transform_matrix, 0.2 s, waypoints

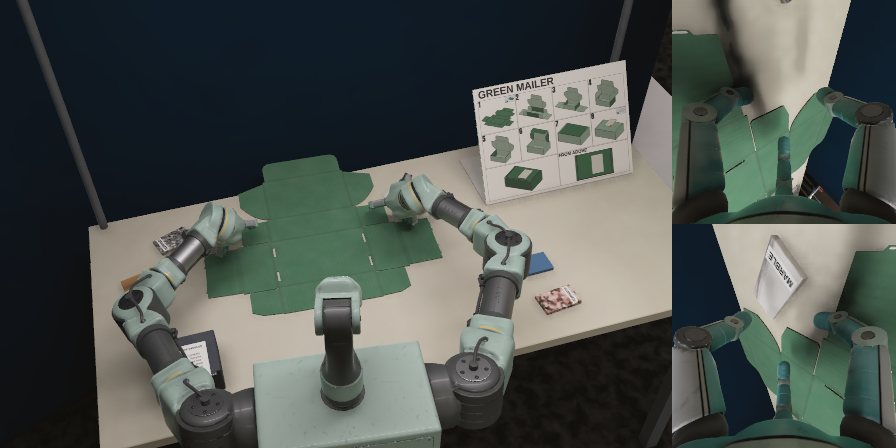R 781 -226 42, 69 13 -72, -67 49 -55, 79, tips 0 -49 146, 40 22 146, -42 24 146. L 758 191 41, 65 -6 -76, 65 56 52, 79, tips 0 49 147, 41 -23 147, -41 -24 147. Base. Camera -640 55 1409, 71 -6 -70, -14 -99 -4
right matrix: -0.275 -0.674 0.686 0.781 -0.862 0.489 0.134 -0.226 -0.426 -0.554 -0.715 0.042; gripper: 0.079; thumb: 0.000 -0.049 0.146; index: 0.040 0.022 0.146; middle: -0.042 0.024 0.146
left matrix: -0.393 0.648 0.652 0.758 0.826 0.561 -0.060 0.191 -0.404 0.515 -0.756 0.041; gripper: 0.079; thumb: 0.000 0.049 0.147; index: 0.041 -0.023 0.147; middle: -0.041 -0.024 0.147
base: 0.000 0.000 0.000

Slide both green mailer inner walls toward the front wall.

right matrix: -0.276 -0.674 0.685 0.781 -0.861 0.490 0.135 -0.226 -0.427 -0.553 -0.716 0.041; gripper: 0.082; thumb: 0.000 -0.048 0.146; index: 0.043 0.026 0.146
left matrix: -0.393 0.648 0.653 0.758 0.826 0.561 -0.060 0.191 -0.404 0.516 -0.755 0.041; gripper: 0.081; index: 0.043 -0.025 0.147; middle: -0.041 -0.025 0.147
base: 0.001 -0.001 -0.001
